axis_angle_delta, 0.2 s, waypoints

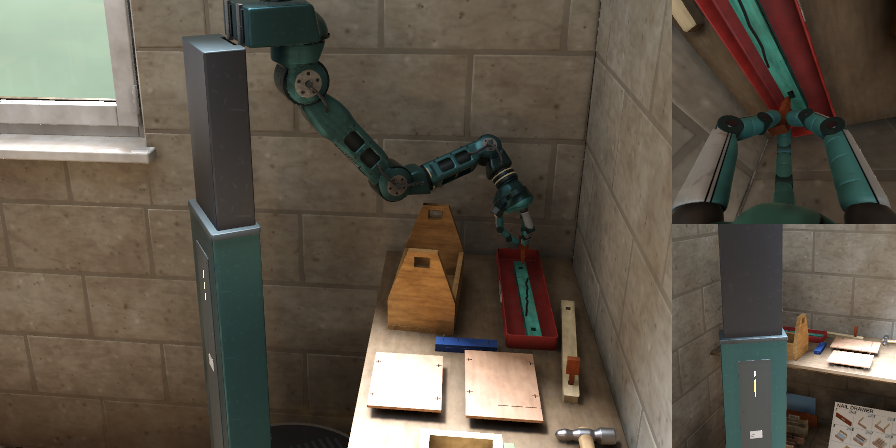R 614 -122 107, 24 -10 -97, -4 99 -11, 10, tips 0 -14 152, 10 6 152, -12 7 152. Base. Camera -508 -1660 921, 34 86 -38, 93 -38 -1

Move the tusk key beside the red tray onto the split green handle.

position: 0.1 0.3 0.0; rotation: 0.22 0.97 -0.07 1.2; gripper: 0.0; thumb: -0.1 1.1 -0.6; index: -1.4 -0.5 -0.8; middle: 1.8 -1.2 -1.1
base: 0.0 0.0 0.0
